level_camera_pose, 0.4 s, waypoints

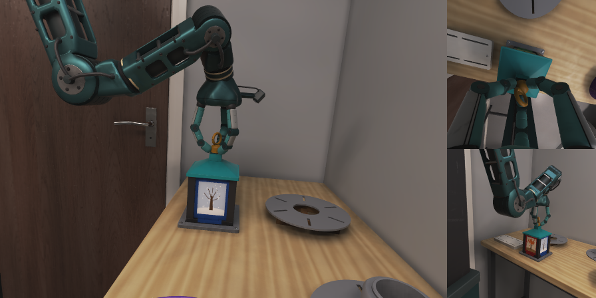R -9 104 561, 0 100 0, -33 0 -94, 20, tips 0 -19 150, 16 9 151, -16 9 150. Base. Camera 275, 1 19 98, 100 -7 0
R498526390500600500467500406020t500500500i500500500m500500500 B500500500

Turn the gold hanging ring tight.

R497526390500600500411500454006t500503499i495498498m504497498
